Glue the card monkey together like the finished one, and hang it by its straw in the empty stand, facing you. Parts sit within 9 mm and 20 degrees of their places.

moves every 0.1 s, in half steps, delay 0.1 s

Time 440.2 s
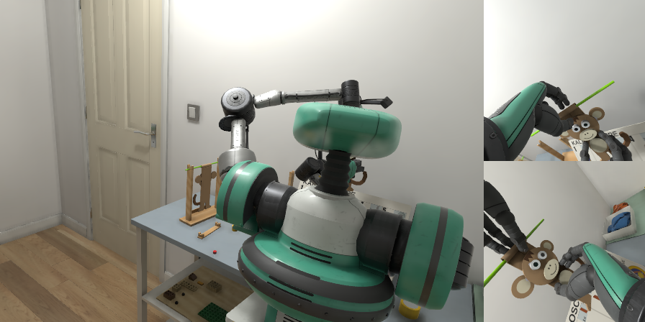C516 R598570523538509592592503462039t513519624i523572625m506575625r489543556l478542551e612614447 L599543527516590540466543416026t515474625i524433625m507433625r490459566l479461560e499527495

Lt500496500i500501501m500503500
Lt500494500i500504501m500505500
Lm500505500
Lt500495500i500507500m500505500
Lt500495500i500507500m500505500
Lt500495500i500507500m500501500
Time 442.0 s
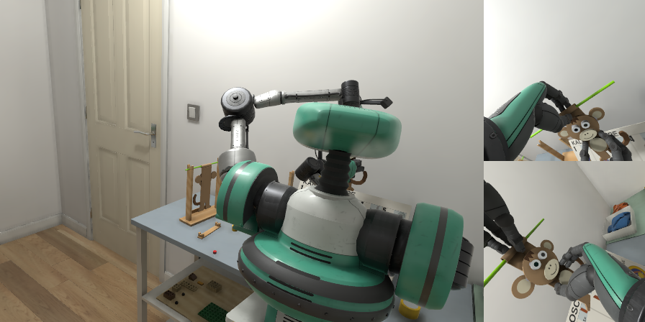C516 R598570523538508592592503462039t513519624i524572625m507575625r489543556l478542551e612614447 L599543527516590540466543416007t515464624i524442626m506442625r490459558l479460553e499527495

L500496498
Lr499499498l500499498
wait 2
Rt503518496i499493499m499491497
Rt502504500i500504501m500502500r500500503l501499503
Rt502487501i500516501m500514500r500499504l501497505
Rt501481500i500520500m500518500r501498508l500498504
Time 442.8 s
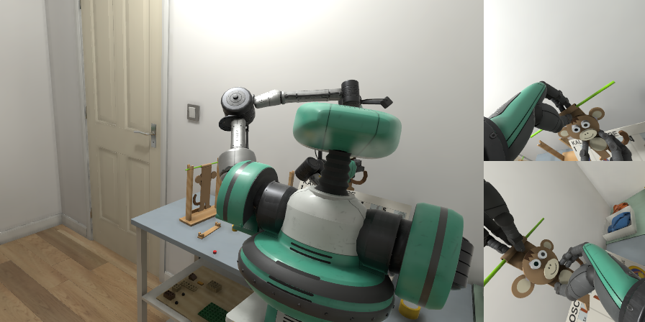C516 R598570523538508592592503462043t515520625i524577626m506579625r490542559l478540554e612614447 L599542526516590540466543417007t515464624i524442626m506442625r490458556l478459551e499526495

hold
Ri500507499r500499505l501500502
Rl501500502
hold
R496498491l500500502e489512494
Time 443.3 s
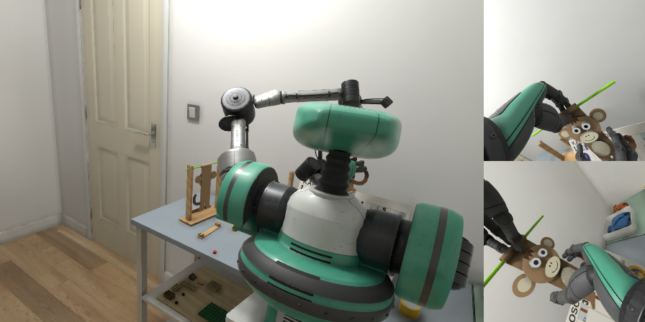C516 R598570523538509592592503462077t515501624i524593625m506594625r490540566l479539558e612614447 L599542526516590540466543416007t515464624i524442626m506441625r490458556l478459551e499526495

R489498474e477524488
R481496453e464536482
R471494432e452546474
R470494430e450542473
R477494443e459530477 L500498498
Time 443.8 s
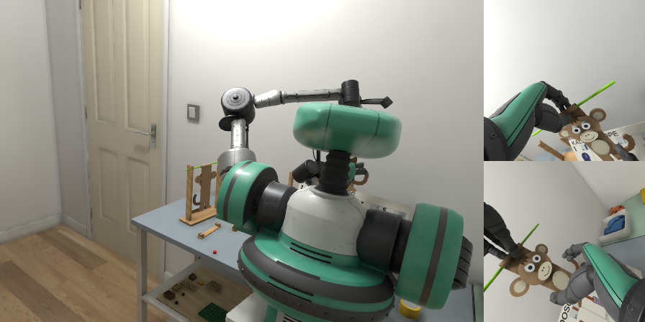C516 R593569510538509592592503462078t515501624i524593625m506594625r490540566l478539559e603623441 L599542526516590540466543416007t515464624i524442626m506441625r490458556l478459551e499526495

R485496464e473518485
R493498485
R499498496500500500500
hold
hold
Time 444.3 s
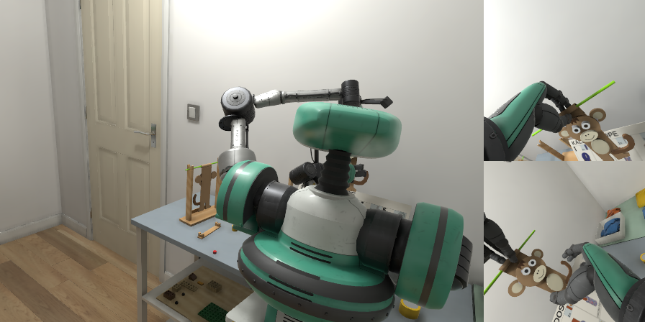C516 R591569505538509592592503462078t515501624i524593625m506594625r490540566l478539559e599625439 L599543526516590540466543416007t515464624i524442626m506441625r490458556l478459551e499526495

hold
hold
L483502516502502502500
L462504534503502504500
L439508552505504505500e442532515
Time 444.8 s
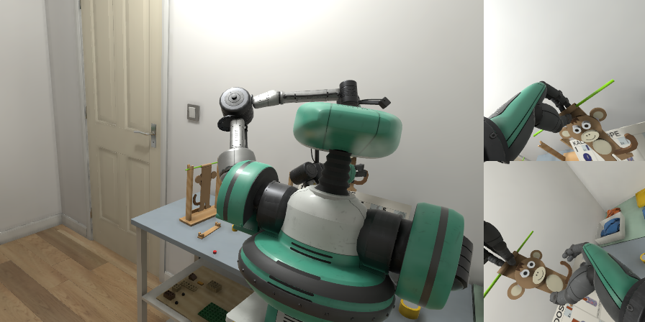C516 R592569505538509592592503462078t515501624i524593625m506594625r490540566l478539559e599625439 L597543528516590541465544417007t515464624i524442626m506441625r490458556l478459551e498527495

L424510563507506505500m499507496r500499500e430542517
L418514573507506507500e423548513
L416512573507506507500e426548506
L416514573507506507500e429552503
L416512573507506505500e433554499
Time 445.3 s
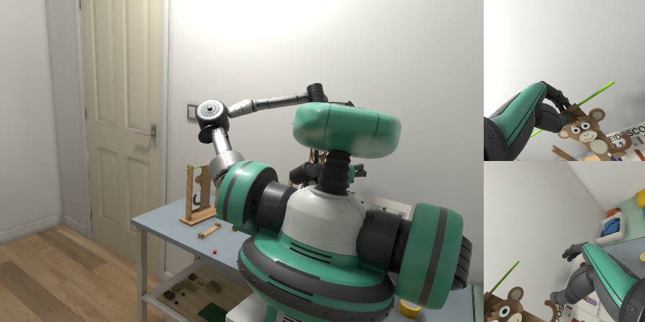C516 R591569505538509592592503462078t515501624i524593625m506594625r490540566l478539559e599625440 L575547548513588546458547422007t515464624i524442626m506442625r490457556l478459551e477540498

L414512573505506503500e438556495
L415514575504506501500
L415516575504506499500
L416520573504506499500
L422532570504504499500
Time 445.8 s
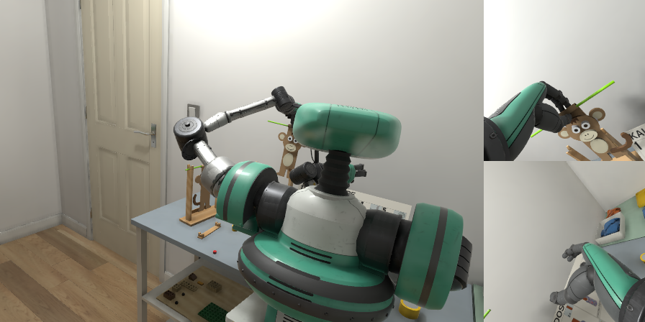C516 R591569505538509592592503462078t515501624i524593625m506594625r490540566l478539559e599625440 L555550566515586548453549427007t515464624i524442626m506442625r490457556l478459551e464552497

L430546568504504497500
R500500500 L443560562502504498500
L455568551502504500500
L471576538502504500500
L481582530
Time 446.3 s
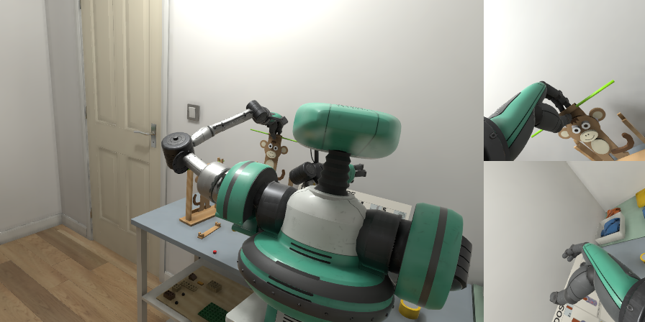C516 R591569505538509592592503462078t515501624i524593625m506594625r490540566l478539559e599625440 L539567583518585549451551430007t515464624i524442626m506442625r490457556l478459551e454566493

L492584522
L499586516
L505588513
L506584511500500498500
L505568507499500496500
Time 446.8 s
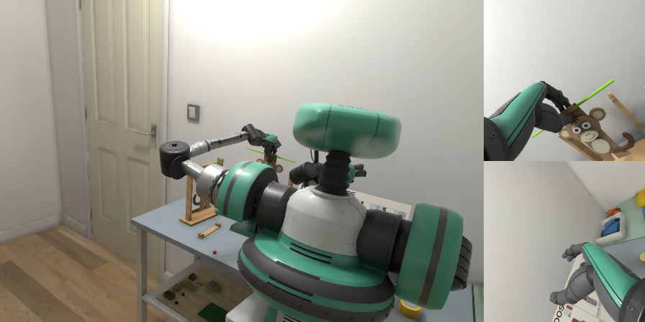C516 R591569505538509592592503462078t515501624i524593625m506594625r490540566l478539559e599625440 L539590588519585549451552430007t515464624i524442626m506442625r490457556l478459551e453571492

L503548504499500496500
L502524502i498508497m500506498
hold
hold
hold
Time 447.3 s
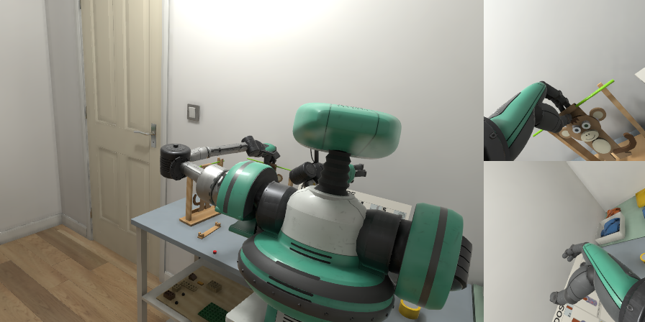C516 R591569505538509592592503462078t515501624i524593625m506594625r490540566l478539559e599625440 L539597588521585549452552430007t515464624i523443625m506441625r490457556l478459551e453572493

hold
L507498513
L515498526498498500500
L518502531e525484526
L518506529e525492522
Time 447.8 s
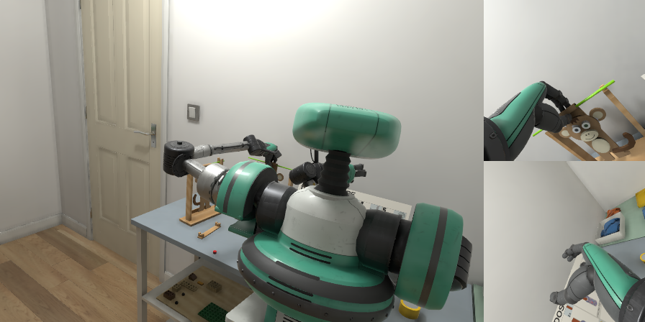C516 R591569505538509592592503462078t515501624i524593625m506594625r490540566l478539559e599625440 L542597593520585548452551429007t514464624i523443625m506441625r490457556l478459551e457569496

L512512520500498498500
L506516511
L503520504
L500520500
L500512498
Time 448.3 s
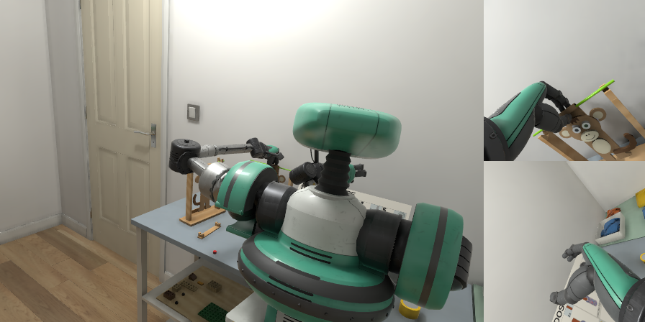C516 R591569505538509592592503462078t515501624i524593625m506594625r490540566l478539559e599625440 L543602596520585548453552428007t514464624i523443625m506441625r490457556l478459551e459569498

hold
hold
hold
L500500500
L500504500
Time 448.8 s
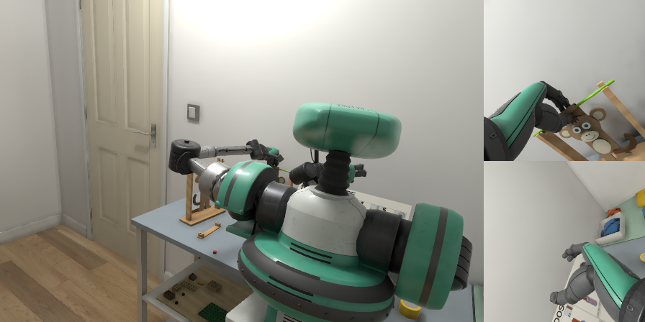C516 R591569505538509592592503462078t515501624i524593625m506594625r490540566l478539559e599625440 L543602596520585548453552428007t514464624i523443625m506441625r490457556l478459551e459569498

L500506500
L500506500
L500506500
L500506498
L500504498
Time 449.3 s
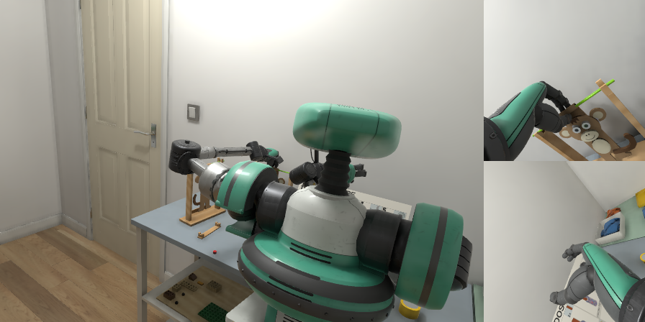C516 R591569505538509592592503462078t515501624i524593625m506594625r490540566l478539559e599625440 L543604596520585548453552428007t514464624i523443625m506441625r490457556l478459551e459570498

L500504500
hold
hold
hold
Lt501493498i499504498m500504498
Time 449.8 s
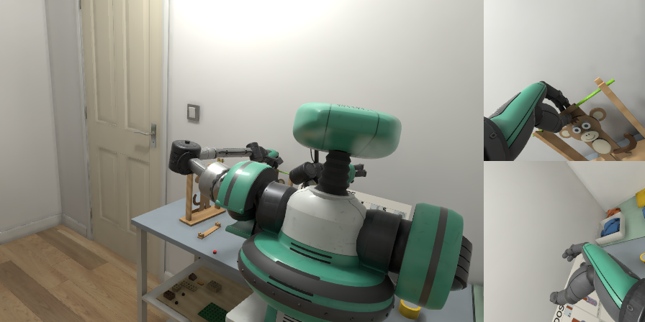C516 R591569505538509592592503462078t515501624i524593625m506594625r490540566l478539559e599625440 L543605596520585548453552428007t514464624i523443625m506442625r490457556l478459551e459570498

Lt501500500i500501500m500501500
Lt500501500i500499500m500499500
Lt500501500i500498500m500498500
Lt500501500i500498500m500497500
Lt500502500i500497500m500497500
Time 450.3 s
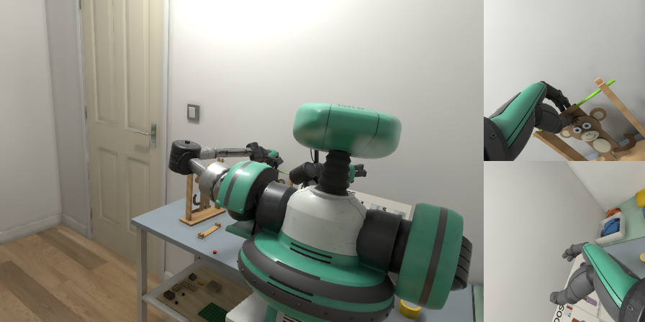C516 R591569505538509592592503462078t515501624i524593625m506594625r490540566l478539559e599625440 L543605596520585548453552428012t515467624i523441625m506439625r490457556l478459551e459570498

Lt500508500i500491500m500492500r500500503l500500502
Lt500515499i500486500m500487500r500501504l500501503
Lt500518499i500483500m500484500r500502507l501502506
Lt500512500l500501503
Lt500505500r500500503
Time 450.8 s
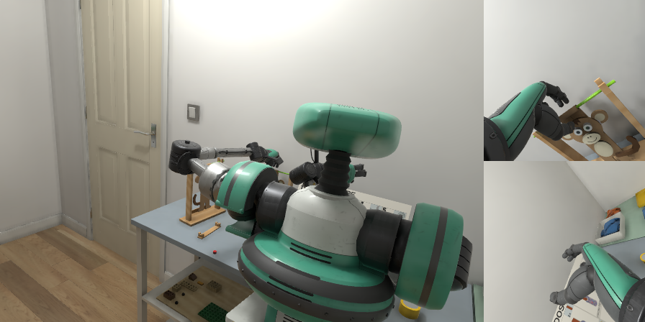C516 R591569505538509592592503462078t515501624i524593625m506594625r490540566l478539559e599625440 L543605596520585548453552428045t514484624i523424626m506424625r490459562l478460555e459570498

Lr500500502l500500502
Lr500500502
hold
Lr500500502l501500502
hold
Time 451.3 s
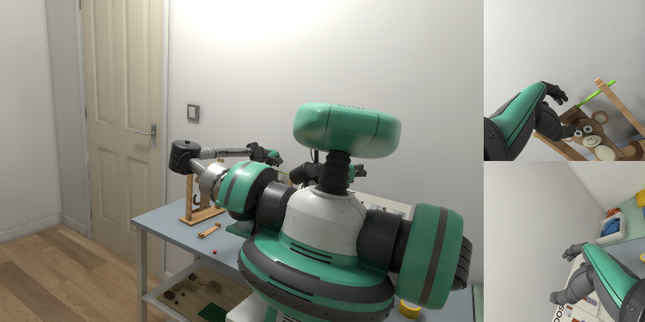C516 R591569505538509592592503462078t515501624i524593625m506594625r490540566l478539559e599625440 L543605596520585548453552428051t514486624i523420625m506421625r490459565l478460558e459570498

L499494494
L496482489l500501501
L493470483
L490464480
L489464476
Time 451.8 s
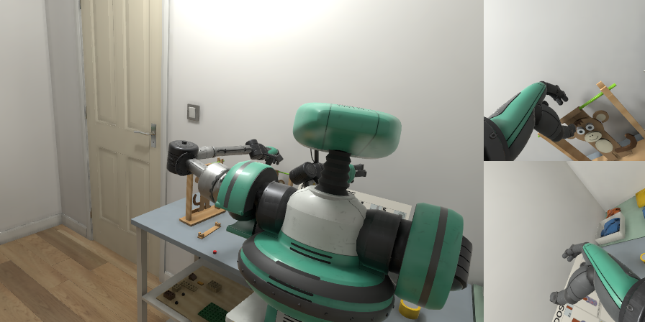C516 R591569505538509592592503462078t515501624i524593625m506594625r490540566l478539559e599625440 L542601593520585548453552428051t514486624i523420625m506421625r490459566l479461560e458570497

L485464472
L477466464
L464466452
L457466443
L450468438
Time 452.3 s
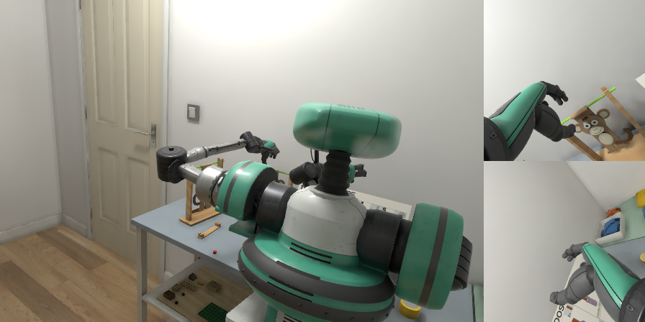C516 R591569505538509592592503462078t515501624i524593625m506594625r490540566l478539559e599625440 L536592584520585548453552428051t514486624i523420625m506420625r490459566l478461560e451574490

L455474443
L465480456
L478488472498500502500
L490494488
hold
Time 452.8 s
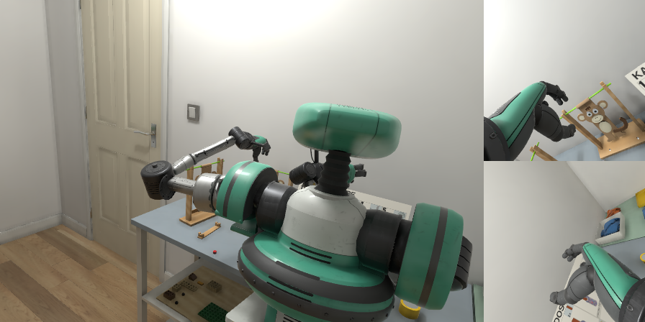C516 R591569505538509592592503462078t515501624i524593625m506594625r490540566l478539559e599625440 L527586572520585548453552428051t514486624i523420625m506420625r490459566l478461560e444584480

hold
hold
hold
hold
hold
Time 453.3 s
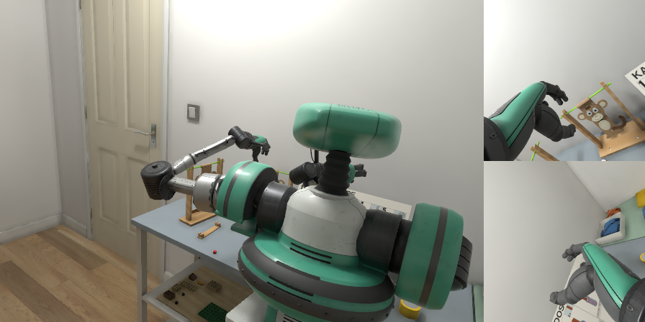C516 R591569505538509592592503462078t515501624i524593625m506594625r490540566l478539559e599625440 L527586572520585548453551428051t514486624i523420625m506420625r490459566l478461560e444584480

hold
hold
hold
hold
hold
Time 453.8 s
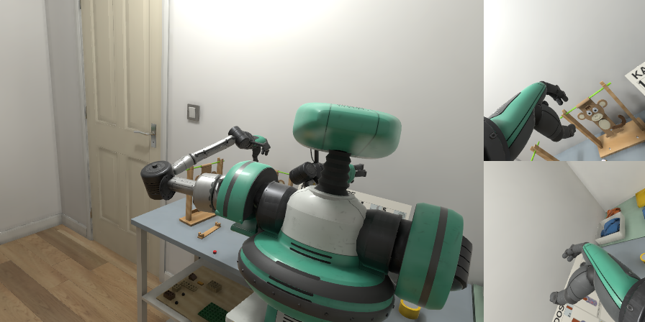C516 R591569505538509592592503462078t515501624i524593625m506594625r490540566l478539559e599625440 L527586572520585548453551428051t514486624i523420625m506420625r490459566l478461560e444584480

hold
hold
hold
hold
hold
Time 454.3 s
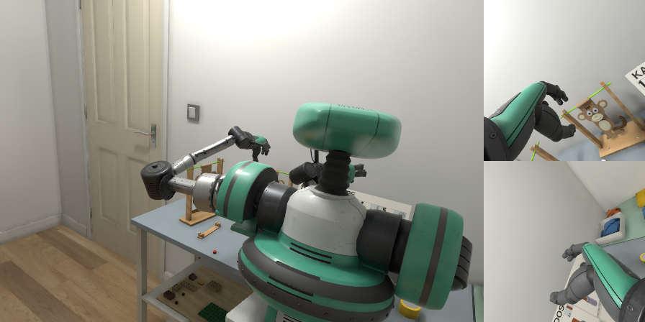C516 R591569505538509592592503462078t515501624i524593625m506594625r490540566l478539559e599625440 L527586572520585548453551428051t514486624i523420625m506420625r490459566l478461560e444584480

hold
hold
hold
hold
hold
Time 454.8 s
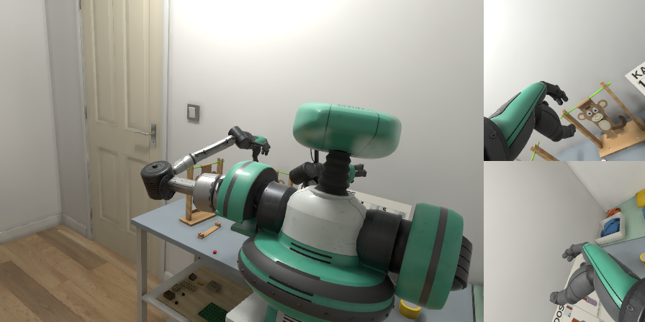C516 R591569505538509592592503462078t515501624i524593625m506594625r490540566l478539559e599625440 L527586572520585548453551428051t514486624i523420625m506420625r490459566l478461560e444584480

hold
hold
hold
hold
hold
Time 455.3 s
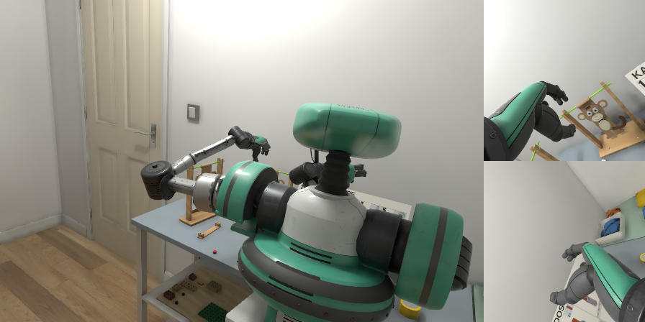C516 R591569505538509592592503462078t515501624i524593625m506594625r490540566l478539559e599625440 L527586572520585548453551428051t514486624i523420625m506420625r490459566l478461560e444584480

hold
